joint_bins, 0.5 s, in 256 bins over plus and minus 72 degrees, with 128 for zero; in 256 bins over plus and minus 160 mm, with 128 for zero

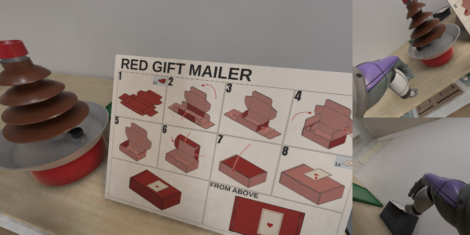R joints 105 57 -74 92 55 13 22, 703 -154 873, 68 54 -49, 38 31 87, 23, tips 15 28 124, 21 66 125, 4 66 125, -13 66 122. L joints 105 130 -66 115 125 -50 -30, 339 498 873, 9 -2 -100, -98 18 -9, 31, tips 15 -24 124, 21 -70 125, 4 -70 125, -13 -71 122. Torso joints 210. Base. Camera 230 12 1104, 80 11 -60, 13 -99 0

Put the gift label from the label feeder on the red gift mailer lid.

129 128 126 128 127 129 130 61 128 128 128 128 128 128 128 128 128 128 128 128 128 128 128 128 128 128 128 81 128 128 128 128 128 128 128 128 128 128 128 128 128 128 128 128
